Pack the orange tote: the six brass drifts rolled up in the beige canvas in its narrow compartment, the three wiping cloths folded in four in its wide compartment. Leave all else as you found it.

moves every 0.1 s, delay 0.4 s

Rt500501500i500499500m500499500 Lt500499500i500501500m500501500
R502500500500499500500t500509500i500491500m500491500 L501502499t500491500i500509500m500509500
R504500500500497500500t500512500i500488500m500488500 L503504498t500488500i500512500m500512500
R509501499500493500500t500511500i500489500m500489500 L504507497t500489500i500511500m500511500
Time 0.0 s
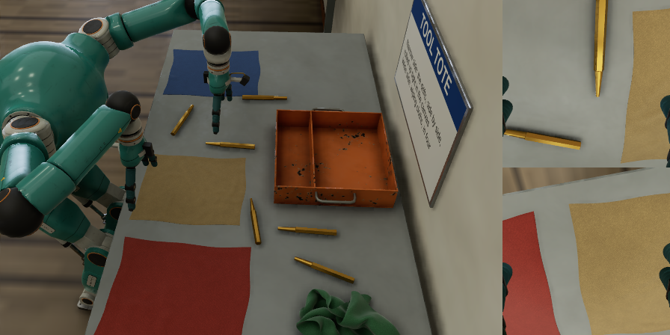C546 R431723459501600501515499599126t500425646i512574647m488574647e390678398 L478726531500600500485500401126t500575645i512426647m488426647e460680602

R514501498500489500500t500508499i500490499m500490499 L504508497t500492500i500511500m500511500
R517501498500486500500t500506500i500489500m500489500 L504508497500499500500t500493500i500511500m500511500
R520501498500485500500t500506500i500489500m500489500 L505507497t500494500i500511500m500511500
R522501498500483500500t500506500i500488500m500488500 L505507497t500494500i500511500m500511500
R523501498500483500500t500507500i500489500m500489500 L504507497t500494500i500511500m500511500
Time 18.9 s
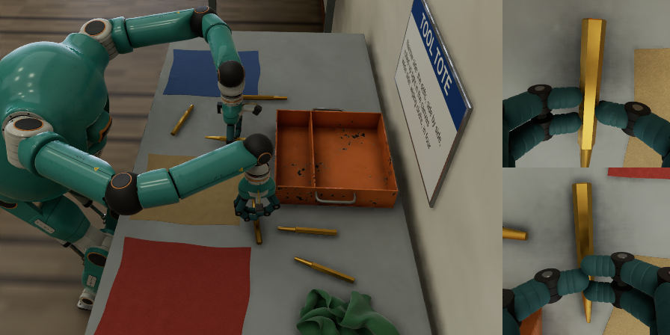C546 R503747451500600500401500488000t500494628i512504630m488504630e433698426 L486748525500600500489500401010t500516629i512489631m488489630e463691596

L494500494500493500500
L492500492500491500500
L491500491500489500500
L490499490500487500500
L489499489500486500500
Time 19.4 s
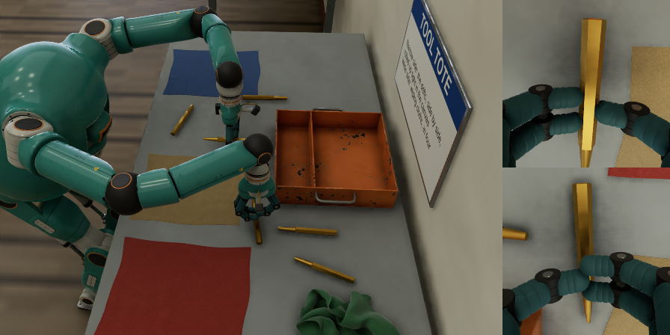C546 R503747451500600500401500488000t500494629i512504630m488504630e433698426 L485748524500600500494500400009t500515630i512489631m488489630e464691595

L487500488500485500500
L487500487500485500500
L487500487500484500500
L487500487500484500500
L488500488500485500500
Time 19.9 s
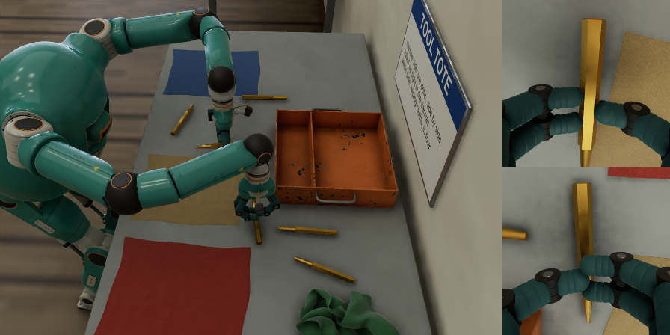C546 R503747451500600500401500488000t500494629i512504630m488504630e433698426 L480748518500600500518500402009t500515630i512489631m488489630e464691592

L488500488500485500500
L487500487500484500500
L487500487500484500500
L487500487500485501500
L487500488500485501500
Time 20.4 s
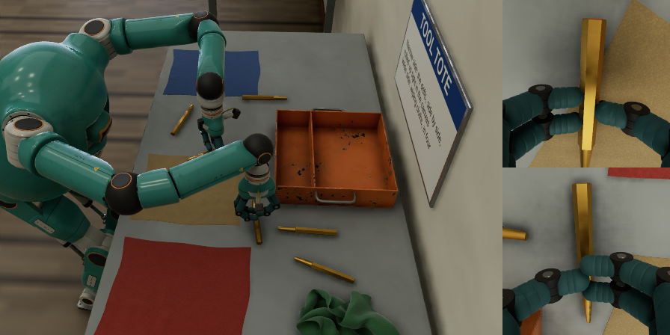C546 R503747451500600500401500488000t500494629i512504630m488504630e433698426 L473748512500600500545500411009t500515630i512489631m488489630e464690586

L487499487500484500500
L487499487500484500500
L487500487500485500500
L488500488500485500500
L487500488500484500500
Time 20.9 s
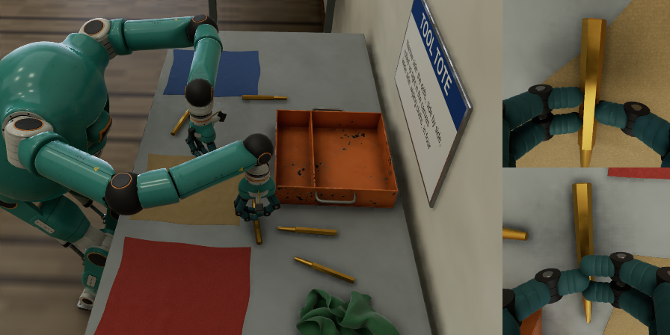C546 R503747451500600500401500488000t500494629i512504630m488504630e433698426 L466748505499600500569501428009t500515630i512489631m488489630e463690580

L487500488500484500500
L487500487500484500500
L488499487500485500500e496493486
L488499488500486500500
L489500489499486500500
